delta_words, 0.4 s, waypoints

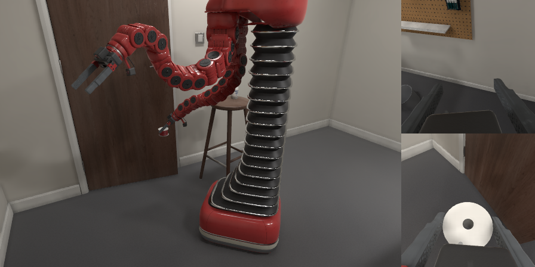R -276 700 1689, -68 70 20, 29 1 96, 71. L -359 180 776, -55 58 -61, -74 0 67, 80. Camera 1332, -1 40 92, 100 2 0

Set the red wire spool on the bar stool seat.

R right 126 up 15 away 105 tipaway 1 cw 3 close 10 L away 1
